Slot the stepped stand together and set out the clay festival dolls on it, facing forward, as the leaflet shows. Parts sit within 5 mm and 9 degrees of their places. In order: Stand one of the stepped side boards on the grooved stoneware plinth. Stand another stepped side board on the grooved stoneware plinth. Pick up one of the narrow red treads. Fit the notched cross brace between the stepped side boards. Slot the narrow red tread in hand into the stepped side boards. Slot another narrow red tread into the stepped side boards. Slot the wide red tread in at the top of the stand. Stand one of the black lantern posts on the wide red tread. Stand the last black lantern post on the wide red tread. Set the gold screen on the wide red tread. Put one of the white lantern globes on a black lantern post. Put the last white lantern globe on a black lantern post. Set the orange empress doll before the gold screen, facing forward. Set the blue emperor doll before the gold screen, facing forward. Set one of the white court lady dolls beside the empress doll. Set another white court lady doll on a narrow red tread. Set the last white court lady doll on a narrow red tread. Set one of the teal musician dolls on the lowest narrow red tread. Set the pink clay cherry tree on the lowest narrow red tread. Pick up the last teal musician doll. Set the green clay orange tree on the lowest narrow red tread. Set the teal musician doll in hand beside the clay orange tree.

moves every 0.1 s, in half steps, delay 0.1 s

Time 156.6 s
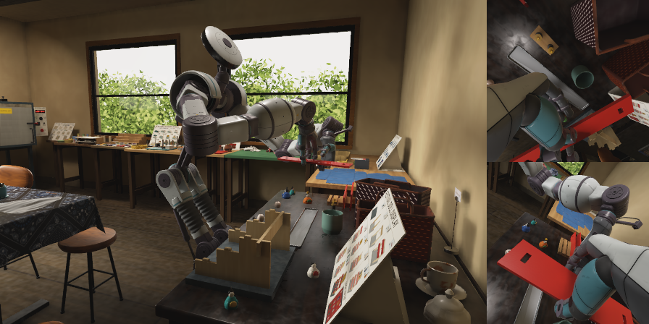C509 R571552596505600502553496585062t522517653i530599654m506599655e465521514 L593553607450512414494401490023t521464653i530420654m506420654e569560746

L516498524
L507498510
hold
hold
hold
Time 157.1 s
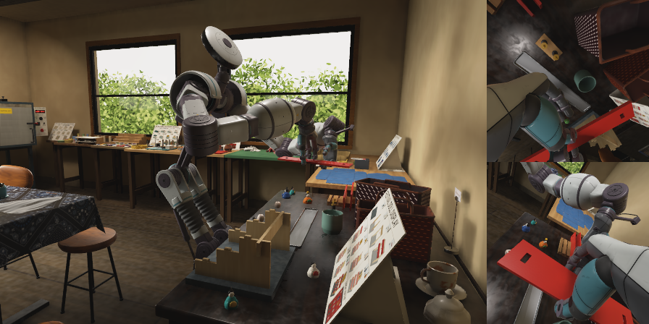C509 R571553596504600502553496585062t522517653i530599654m506599655e465521513 L595553611450512414494401490023t521464653i530420654m506420654e570558749

R487494499500504500500 L504494507501504493500t500498500i500503500m500503500
R470488493500510500500 L513488518505508486500i500502500m500501500
R442480483500518500500 L526476534509514473500t501493499i500505499m500502499
R418476473500524500500 L538470547513520460500t500499500i500501500m500501500
R403482462500528500500 L549476561516524449500t500498500i500502500m500502500
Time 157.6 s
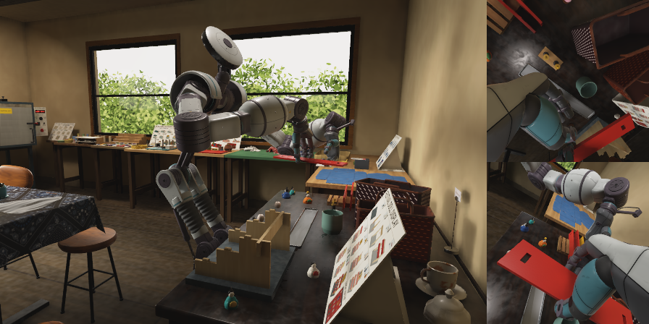C509 R561549593505600501563496578062t522517653i530599654m506599655e451516510 L600549617445526421476404485016t522459652i530424654m506422654e574551751

R399494455501528501500 L553494571519526443500t500494498i500505498m500503499
R403504448501530501500 L556512574520528442500t500501500i500501500m499500500
R406512445501530501500 L555524573520528442500t500502501i500498501
R408520439500530503500 L553534571519528440500m500499501
R410524438500530503500 L551540571519528440500
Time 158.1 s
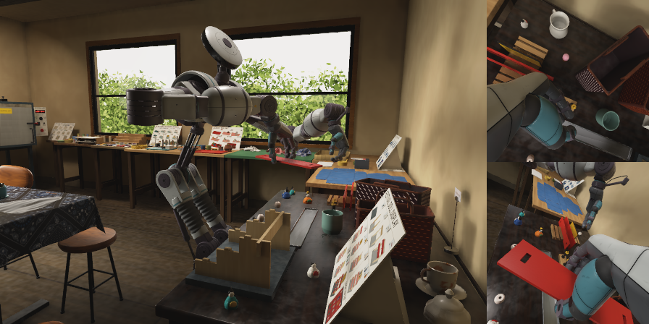C509 R536551579504600500581497558062t522517653i530599654m506599655e414492509 L614554637452566442428433483016t522460653i530424655m505423654e578538764

R414528436501530501500 L548546569519528440500t500501500e484474565
R418534435500530500500e399384544 L545550566519526440500e480478567
R421538432500530503500 L543556564519526440500
R422542431500530503500 L541562564520526442500
R425544428499530501500 L539564560519528440500
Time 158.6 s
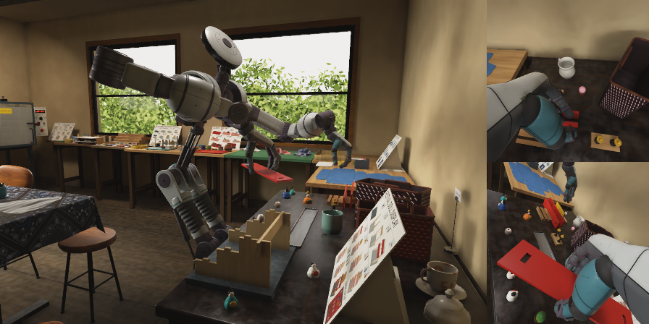C509 R513561559503600500595497532062t522517653i530599654m506599655e389463519 L628570658487594468401486499017t521461653i530423655m506423655e572534781

R428546428499530501500 L538568559517528442500
R431548428501530501500e460458536 L535574559517528442500
R434552428501530501500e462480530 L532576556517526442500
R439554425499530501500e464498523 L528576549516524446500
R441556423499530501500e464512520 L522570541513522452500
